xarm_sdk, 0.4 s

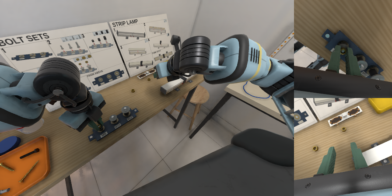R 566 -213 917, 71 6 -70, 8 -100 -1, 33. L 446 86 843, -1 -1 -100, 74 -68 0, 13. Base. Head -20 48. Camera 226 -27 1179, 63 -23 -74, -34 -94 0
right.set_servo_cartesian([565.5, -212.9, 916.8, -178.9, -45.5, 3.5])
right.set_gripper_position(258)
left.set_servo_cartesian([446.2, 86.4, 842.6, -179.9, 0.7, 47.4])
left.set_gripper_position(98)
base.move(0.0, 0.0, 0.0)
head.move(-20.0, 48.0)

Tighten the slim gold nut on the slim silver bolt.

right.set_servo_cartesian([565.5, -212.9, 916.7, -178.9, -45.5, 3.6])
left.set_servo_cartesian([446.3, 86.3, 842.7, -180.3, 0.4, 22.7])
left.set_gripper_position(73)
base.move(0.1, 0.0, 0.0)
